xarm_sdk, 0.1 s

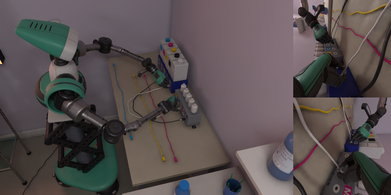R 664 -168 50, 71 0 -71, -1 100 -1, 2, tips 16 34 124, 17 57 125, 7 45 62, -11 43 56, -22 42 51. L 665 60 48, 68 0 -74, 2 100 1, 2, tips 15 -35 124, 16 -58 126, 7 -45 63, -10 -43 56, -22 -42 51. Base. Camera 237 -1101 1138, 17 69 -70, 97 -24 -1
right.set_servo_cartesian([663.7, -168.1, 50.1, -179.3, 45.0, -178.8])
right.set_gripper_position(19)
right.move_thumb(15.7, 34.1, 124.1)
right.move_index(16.5, 57.3, 125.5)
right.move_middle(6.9, 45.3, 62.4)
right.move_ring(-10.5, 42.7, 55.9)
right.move_little(-22.0, 41.8, 51.0)
left.set_servo_cartesian([664.8, 60.2, 48.4, 179.1, 42.6, 178.5])
left.set_gripper_position(15)
left.move_thumb(14.8, -34.7, 123.9)
left.move_index(15.9, -57.9, 126.1)
left.move_middle(6.9, -44.7, 62.5)
left.move_ring(-10.5, -42.6, 56.0)
left.move_little(-22.0, -41.8, 51.0)
base.move(0.0, 0.0, 0.0)

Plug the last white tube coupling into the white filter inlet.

right.set_servo_cartesian([668.0, -169.1, 49.9, -179.3, 45.1, -179.0])
right.set_gripper_position(0)
right.move_thumb(17.9, 59.1, 114.0)
right.move_index(20.6, 31.6, 113.8)
right.move_ring(-10.7, 42.5, 56.0)
right.move_little(-21.5, 41.7, 51.2)
left.set_servo_cartesian([669.0, 61.5, 49.0, 179.2, 42.8, 178.6])
left.set_gripper_position(0)
left.move_thumb(18.2, -60.3, 113.5)
left.move_index(20.9, -31.1, 114.1)
left.move_middle(6.8, -44.8, 63.1)
left.move_ring(-10.7, -42.8, 55.8)
left.move_little(-21.3, -41.0, 51.7)
base.move(-0.1, 0.1, 0.0)
